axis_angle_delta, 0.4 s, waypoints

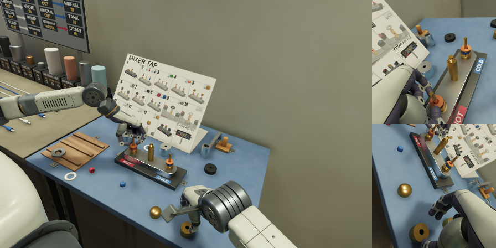R 384 -223 58, 1 1 -100, 77 64 1, 42, tips 15 19 124, 24 75 125, 6 76 125, -10 40 66, -21 39 59. L 536 78 69, -22 -26 -94, -76 64 0, 10, tips 18 -29 107, 18 -63 109, 6 -45 63, -10 -42 56, -22 -41 51. Base. Camera 38 -308 576, 79 31 -53, 43 -89 12

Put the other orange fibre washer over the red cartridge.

right position: -0.4 -0.2 -0.2; rotation: -0.08 0.66 0.74 0.3; gripper: 4.2; thumb: 0.0 -0.1 0.0; index: 0.0 0.1 0.1; middle: 0.0 -0.1 0.0; ring: 0.0 0.0 0.0; little: 0.0 0.0 0.0
left position: 0.0 0.0 0.0; gripper: 0.0; thumb: 0.0 -0.5 -0.3; index: 0.1 0.7 -0.4; middle: 0.0 0.0 0.0; ring: 0.0 0.0 0.1; little: 0.1 0.0 0.1
base: 0.0 0.0 0.0
